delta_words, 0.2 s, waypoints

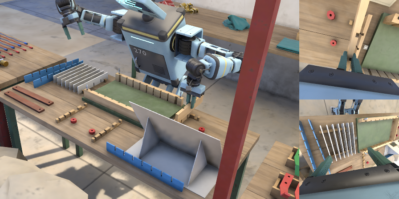R -407 691 1876, 35 90 -25, 79 -43 -44, 110. L 248 843 1380, 0 100 0, -81 0 58, 13. Base. Camera 960, 3 51 86, 100 -5 0

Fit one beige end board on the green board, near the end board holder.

R right 0 L left 14 up 23 away 9 close 13 B500500500
